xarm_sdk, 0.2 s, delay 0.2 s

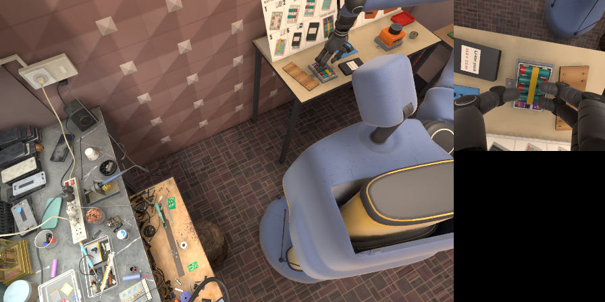R 650 -184 862, 1 1 -100, -35 94 0, 29, tips 0 -27 159, 15 25 160, -15 25 160. Base. Camera -240 435 1849, 47 -4 -88, -18 -98 -6
arm.set_servo_cartesian([649.9, -183.9, 862.1, 179.7, 0.5, -159.3])
arm.set_gripper_position(164)
arm.move_thumb(0.0, -26.9, 158.6)
arm.move_index(15.2, 25.2, 160.1)
arm.move_middle(-15.2, 25.0, 160.2)
base.move(0.0, 0.0, 0.0)

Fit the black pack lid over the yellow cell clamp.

arm.set_servo_cartesian([651.1, -248.1, 868.4, 179.9, 0.6, -124.3])
arm.set_gripper_position(504)
arm.move_thumb(0.0, -58.4, 176.5)
arm.move_index(15.2, 55.7, 177.9)
arm.move_middle(-15.2, 55.5, 177.8)
